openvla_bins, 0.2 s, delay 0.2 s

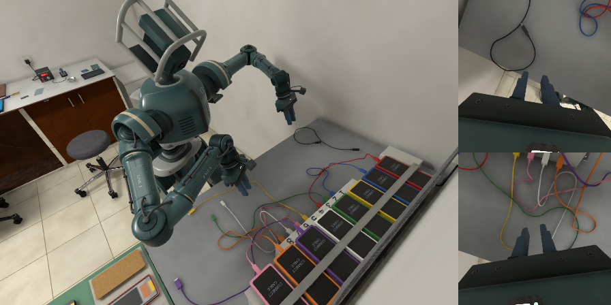R 61 132 817, 41 76 51, -38 65 -66, 23. L 297 -153 1095, 37 81 45, -62 57 -54, 27. Base. Camera 766, -10 -74 -66

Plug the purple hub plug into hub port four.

116 141 119 126 116 117 62 128 128 128 128 128 128 62 128 128 128
